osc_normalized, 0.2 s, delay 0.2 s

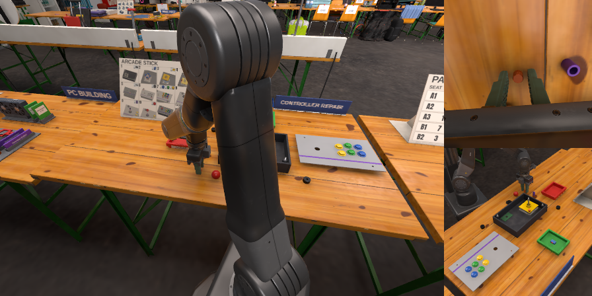R 312 338 16, 0 0 -100, 96 28 0, 27. Base. Camera -95 39 568, 67 33 -67, 45 -90 0

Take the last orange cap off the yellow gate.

[0.003, -0.006, 0.169, 0.000, 0.000, 0.000, 0.51, 0.000, 0.000, 0.000]
